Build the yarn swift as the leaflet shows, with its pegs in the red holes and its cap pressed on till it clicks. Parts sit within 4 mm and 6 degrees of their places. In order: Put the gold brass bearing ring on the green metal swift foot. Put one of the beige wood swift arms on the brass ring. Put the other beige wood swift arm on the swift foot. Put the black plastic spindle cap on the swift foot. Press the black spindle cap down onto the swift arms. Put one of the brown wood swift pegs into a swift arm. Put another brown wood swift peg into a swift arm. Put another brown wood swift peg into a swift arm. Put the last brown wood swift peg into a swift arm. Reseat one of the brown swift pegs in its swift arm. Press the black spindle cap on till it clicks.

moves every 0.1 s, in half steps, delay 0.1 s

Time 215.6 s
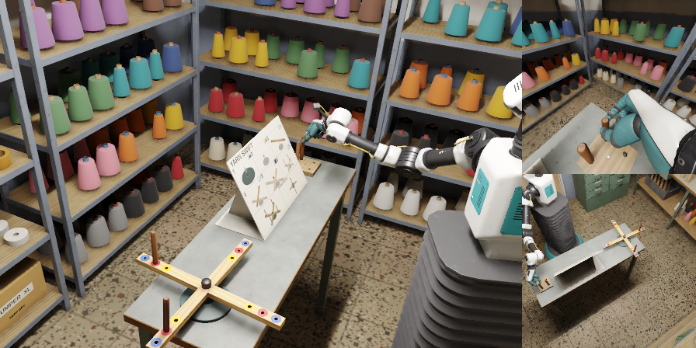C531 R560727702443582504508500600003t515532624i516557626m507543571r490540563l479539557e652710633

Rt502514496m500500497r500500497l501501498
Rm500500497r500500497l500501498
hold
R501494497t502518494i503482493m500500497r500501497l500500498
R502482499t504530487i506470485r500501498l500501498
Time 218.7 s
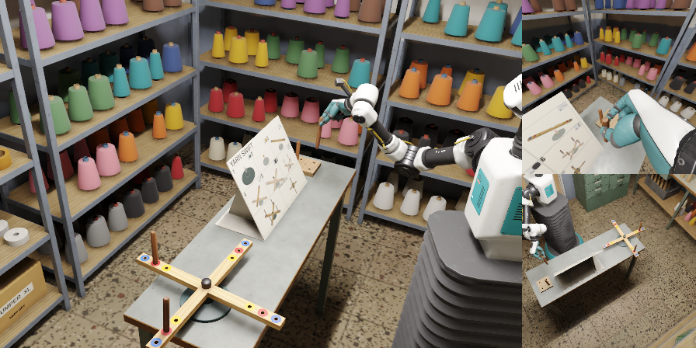C531 R569688662441580501505503600003t515533624i516557625m507545563r490542556l478542551e650709633

B499503512
B497505525
B496508538
B495510549
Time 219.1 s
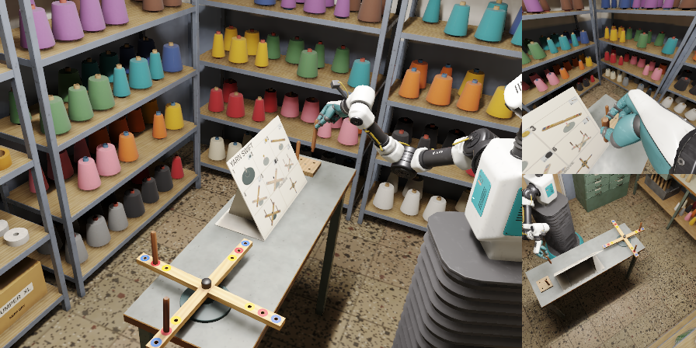C531 R563688655441581497499503600003t515533624i516557625m507545563r490542556l478542551e647709630

B493512559
B492514567
B492515572
Rt507537481r500501499 B492515574
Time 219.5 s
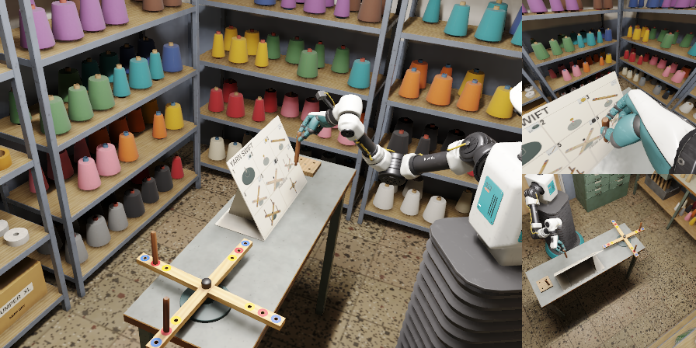C531 R544688624442581486481503598003t515533624i516557625m507545563r490542556l478542551e632709617

B492515574
B492515571
B492514568
B493513561
